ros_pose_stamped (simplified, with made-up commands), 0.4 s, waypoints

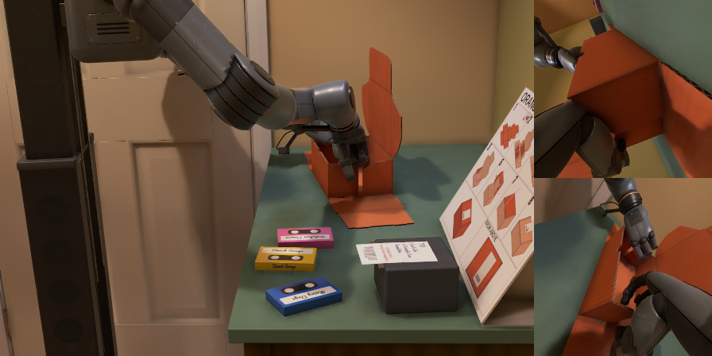R 497 45 46, 20 -6 -98, 27 96 0, 19, tips 16 21 108, 26 69 109, 6 43 68, -13 40 63. L 547 250 68, 95 11 -29, -15 98 -9, 0, tips 15 -37 107, 24 -51 108, 6 -45 64, -14 -43 56. Base. Camera 243 -1475 544, 4 95 -31, 100 -6 -4
right_pose: {position: {x: 0.4971, y: 0.0448, z: 0.0462}, orientation: {x: 0.134, y: 0.986, z: -0.015, w: 0.103}}
right_gripper: {position: 0.0190}
right_thumb: {thumb_x: 0.0162, thumb_y: 0.0210, thumb_z: 0.1080}
right_index: {index_x: 0.0260, index_y: 0.0694, index_z: 0.1090}
right_middle: {middle_x: 0.0056, middle_y: 0.0434, middle_z: 0.0683}
right_ring: {ring_x: -0.0132, ring_y: 0.0402, ring_z: 0.0632}
left_pose: {position: {x: 0.5469, y: 0.2499, z: 0.0684}, orientation: {x: -0.087, y: 0.799, z: 0.006, w: 0.595}}
left_gripper: {position: 0.0000}
left_thumb: {thumb_x: 0.0147, thumb_y: -0.0368, thumb_z: 0.1075}
left_index: {index_x: 0.0243, index_y: -0.0505, index_z: 0.1082}
left_middle: {middle_x: 0.0056, middle_y: -0.0452, middle_z: 0.0637}
left_ring: {ring_x: -0.0135, ring_y: -0.0427, ring_z: 0.0564}
base: {forward: 0.0000, left: 0.0000, turn_left: 0.000}

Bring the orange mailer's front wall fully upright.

right_pose: {position: {x: 0.4981, y: 0.0445, z: 0.0431}, orientation: {x: 0.134, y: 0.986, z: -0.015, w: 0.103}}
right_gripper: {position: 0.0255}
right_thumb: {thumb_x: 0.0172, thumb_y: 0.0180, thumb_z: 0.1080}
right_index: {index_x: 0.0269, index_y: 0.0747, index_z: 0.1091}
right_middle: {middle_x: 0.0056, middle_y: 0.0448, middle_z: 0.0814}
right_ring: {ring_x: -0.0133, ring_y: 0.0407, ring_z: 0.0661}
left_pose: {position: {x: 0.5449, y: 0.2526, z: 0.0608}, orientation: {x: -0.086, y: 0.790, z: 0.010, w: 0.607}}
left_thumb: {thumb_x: 0.0206, thumb_y: -0.0528, thumb_z: 0.0974}
left_index: {index_x: 0.0233, index_y: -0.0364, index_z: 0.0971}
left_ring: {ring_x: -0.0134, ring_y: -0.0422, ring_z: 0.0567}
base: {forward: 0.0001, left: 0.0000, turn_left: -0.001}
